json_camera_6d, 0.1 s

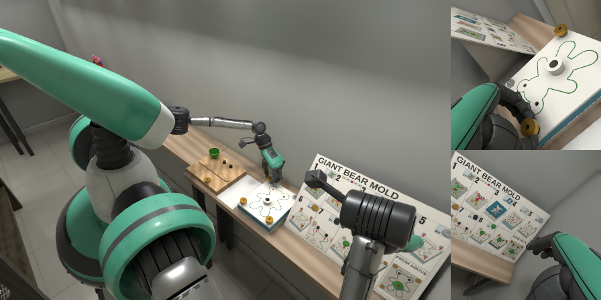R 263 191 466, 3 80 60, 83 -35 43, 96, tips 15 -12 123, 21 106 124, 4 106 125, -13 107 122, -28 104 102. L 191 120 1064, 4 80 60, -58 -47 66, 20, tips 14 -29 124, 24 -63 125, 6 -65 125, -10 -43 56, -22 -42 51. Base. Camera 810, -3 -80 -60
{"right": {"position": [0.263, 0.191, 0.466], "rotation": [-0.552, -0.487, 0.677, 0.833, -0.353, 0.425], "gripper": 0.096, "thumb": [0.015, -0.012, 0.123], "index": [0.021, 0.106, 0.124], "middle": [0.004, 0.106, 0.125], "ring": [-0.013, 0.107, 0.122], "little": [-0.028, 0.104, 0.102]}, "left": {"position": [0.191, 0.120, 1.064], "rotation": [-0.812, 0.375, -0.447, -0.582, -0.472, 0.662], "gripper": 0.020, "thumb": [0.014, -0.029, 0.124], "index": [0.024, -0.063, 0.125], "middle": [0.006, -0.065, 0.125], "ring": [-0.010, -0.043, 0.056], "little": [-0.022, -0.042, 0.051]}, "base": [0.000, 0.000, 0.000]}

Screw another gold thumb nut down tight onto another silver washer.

{"right": {"position": [0.263, 0.191, 0.466], "rotation": [-0.552, -0.487, 0.677, 0.833, -0.353, 0.425], "gripper": 0.096, "thumb": [0.015, -0.012, 0.123], "index": [0.021, 0.106, 0.124], "middle": [0.004, 0.106, 0.125], "ring": [-0.013, 0.107, 0.122], "little": [-0.028, 0.104, 0.102]}, "left": {"position": [0.191, 0.119, 1.064], "rotation": [-0.827, 0.363, -0.430, -0.561, -0.481, 0.674], "gripper": 0.018, "thumb": [0.014, -0.029, 0.124], "index": [0.024, -0.063, 0.125], "middle": [0.006, -0.065, 0.125], "ring": [-0.011, -0.042, 0.056], "little": [-0.021, -0.041, 0.052]}, "base": [0.000, 0.000, 0.000]}
